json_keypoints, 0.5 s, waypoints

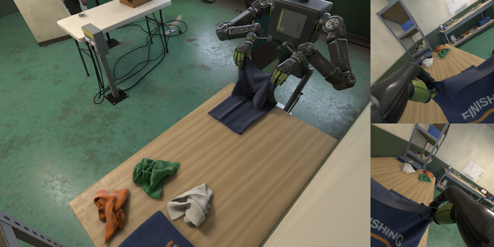R 493 -51 1036, 39 14 -91, 92 -1 39, 0, tips 16 38 126, 21 53 126, 9 53 127, -12 47 122, -27 49 109. L 492 165 1036, 39 -15 -91, -92 1 -39, 0, tips 16 -37 125, 21 -53 126, 6 -52 127, -12 -47 122, -27 -49 109. Base. Camera 1495 574 1849, -43 -50 -76, -72 69 -5
{"right": {"points": [447.2, -68.4, 1145.6, 484.2, -51.2, 1032.3, 502.7, -51.4, 1040.0], "thumb": [15.7, 37.8, 125.8], "index": [20.8, 52.8, 126.2], "middle": [9.0, 52.6, 127.3], "ring": [-12.3, 47.4, 121.9], "little": [-27.2, 48.5, 109.2]}, "left": {"points": [445.9, 182.5, 1145.6, 483.1, 165.1, 1032.4, 501.8, 164.9, 1040.4], "thumb": [15.7, -37.0, 125.0], "index": [21.0, -52.8, 125.9], "middle": [5.8, -51.9, 126.7], "ring": [-12.4, -46.8, 122.0], "little": [-27.3, -48.9, 109.3]}, "base": [0.0, 0.0, 0.000]}

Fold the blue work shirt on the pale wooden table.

{"right": {"points": [447.4, -69.0, 1145.8, 484.5, -51.8, 1032.6, 502.9, -52.0, 1040.3], "thumb": [19.8, 76.9, 106.2], "index": [19.2, 31.8, 116.3], "middle": [4.6, 37.8, 119.5], "ring": [-12.3, 47.7, 121.8], "little": [-27.1, 48.5, 109.2]}, "left": {"points": [446.6, 182.2, 1146.0, 483.8, 164.7, 1032.8, 502.2, 164.6, 1040.6], "thumb": [19.4, -72.7, 107.2], "index": [19.3, -33.0, 116.8], "middle": [4.7, -39.4, 120.2], "ring": [-12.4, -46.6, 121.9], "little": [-27.1, -49.4, 109.3]}, "base": [33.7, -1.0, 0.000]}
